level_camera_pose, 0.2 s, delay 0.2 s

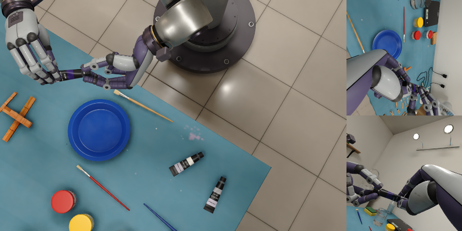R -257 689 207, 40 50 -77, 9 -86 -51, 2, tips 16 39 137, 23 58 138, 6 57 138, -12 56 133. L -183 701 212, -100 -5 -8, 0 -86 51, 7, tips 16 -36 136, 23 -60 138, 5 -59 137, -11 -27 71. Camera 1683, 0 99 17, 100 0 0
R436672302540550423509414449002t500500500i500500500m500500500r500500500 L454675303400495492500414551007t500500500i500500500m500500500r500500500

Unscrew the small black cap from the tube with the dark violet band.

R436672302540550423509414449000t502527489i499484493m500496498r501495498 L454675303400496492501409541000t501493498i500504499m500504498
